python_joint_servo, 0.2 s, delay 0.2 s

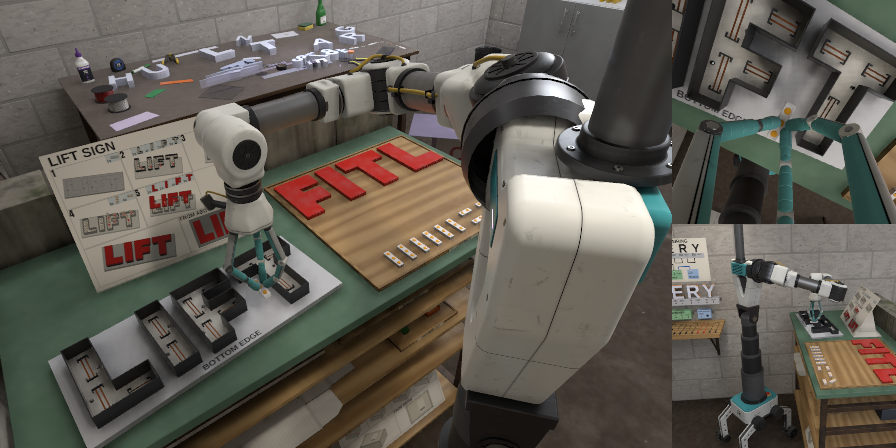R joints 64 57 -72 113 -104 93 1, 421 -204 940, -1 0 -100, -59 -80 1, 4, tips 0 -11 199, 5 5 198, -5 5 198. Torso joints 434. Base. Camera 98 352 1549, 23 -76 -60, -96 -27 -3
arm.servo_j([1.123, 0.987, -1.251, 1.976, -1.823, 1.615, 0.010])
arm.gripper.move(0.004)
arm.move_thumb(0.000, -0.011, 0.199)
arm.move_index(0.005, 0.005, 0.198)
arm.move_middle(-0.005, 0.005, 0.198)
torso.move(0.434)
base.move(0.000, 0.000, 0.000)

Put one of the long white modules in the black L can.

arm.servo_j([1.192, 0.699, -1.263, 1.670, -1.864, 1.653, -0.044])
arm.gripper.move(0.000)
arm.move_thumb(0.000, -0.003, 0.196)
arm.move_index(0.000, 0.000, 0.196)
arm.move_middle(0.000, 0.000, 0.196)
